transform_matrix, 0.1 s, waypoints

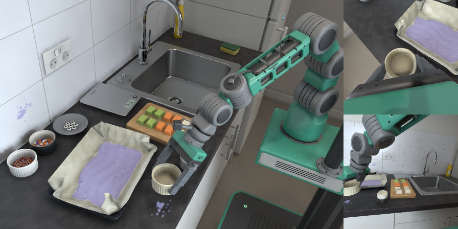R 404 519 95, 31 48 -82, 84 -55 0, 88. Camera 155 1143 867, 29 -73 -62, -90 -43 8
matrix: 0.449 0.837 0.314 0.404 0.684 -0.548 0.482 0.519 0.575 -0.002 -0.818 0.095; gripper: 0.088

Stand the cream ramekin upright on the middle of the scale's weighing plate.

matrix: 0.441 0.843 0.307 0.426 0.695 -0.538 0.477 0.501 0.568 0.003 -0.823 0.112; gripper: 0.078
